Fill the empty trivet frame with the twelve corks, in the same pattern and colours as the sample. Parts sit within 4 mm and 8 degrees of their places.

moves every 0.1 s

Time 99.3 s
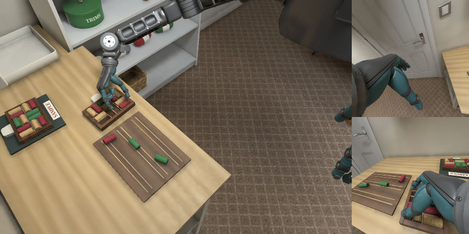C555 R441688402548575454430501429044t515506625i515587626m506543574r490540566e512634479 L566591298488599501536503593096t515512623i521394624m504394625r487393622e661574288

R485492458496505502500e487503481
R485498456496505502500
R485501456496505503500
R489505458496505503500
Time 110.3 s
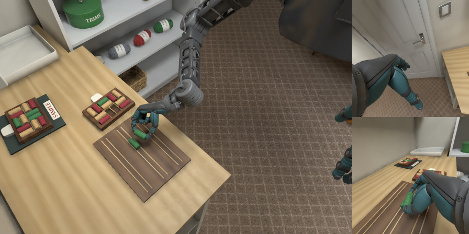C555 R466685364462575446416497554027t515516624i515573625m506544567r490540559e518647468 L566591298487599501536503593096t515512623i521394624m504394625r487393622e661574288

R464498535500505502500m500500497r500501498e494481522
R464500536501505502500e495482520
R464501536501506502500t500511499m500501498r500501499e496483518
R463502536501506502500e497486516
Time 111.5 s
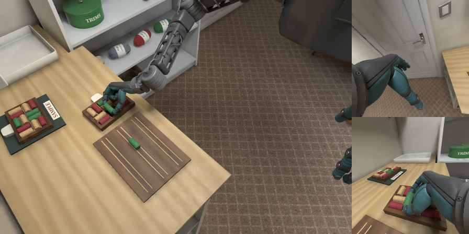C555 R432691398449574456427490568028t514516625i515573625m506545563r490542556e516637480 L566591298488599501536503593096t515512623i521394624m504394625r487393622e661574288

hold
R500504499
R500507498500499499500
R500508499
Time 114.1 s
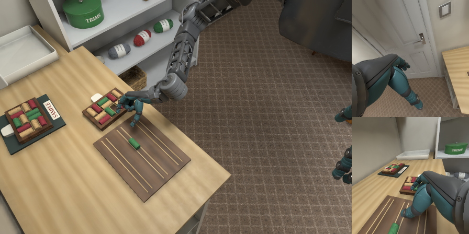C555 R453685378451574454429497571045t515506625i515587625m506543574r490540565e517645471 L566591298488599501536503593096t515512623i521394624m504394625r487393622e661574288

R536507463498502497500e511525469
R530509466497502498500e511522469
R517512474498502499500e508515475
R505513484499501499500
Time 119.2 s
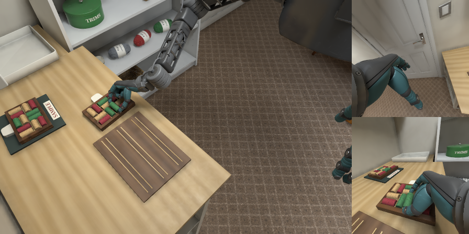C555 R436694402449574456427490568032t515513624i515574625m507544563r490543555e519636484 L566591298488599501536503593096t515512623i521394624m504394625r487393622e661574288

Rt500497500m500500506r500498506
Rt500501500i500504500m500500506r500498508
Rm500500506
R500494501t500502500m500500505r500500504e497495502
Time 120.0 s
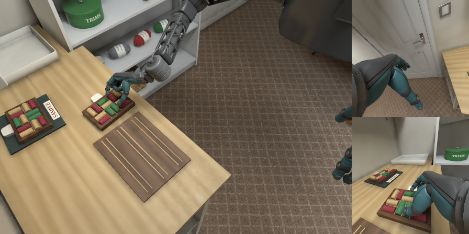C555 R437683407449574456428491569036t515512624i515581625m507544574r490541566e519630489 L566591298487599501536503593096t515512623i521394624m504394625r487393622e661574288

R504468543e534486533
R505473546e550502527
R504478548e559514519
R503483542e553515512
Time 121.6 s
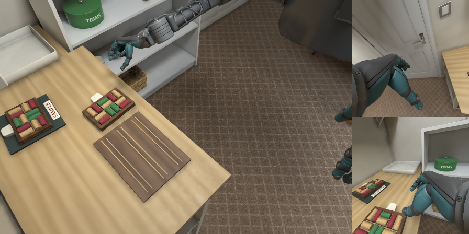C555 R440668435449574456428491568036t515512624i515581625m507544574r490541566e549632501 L566591298488599501536503593096t515512623i521394624m504394625r487393622e661574288

done
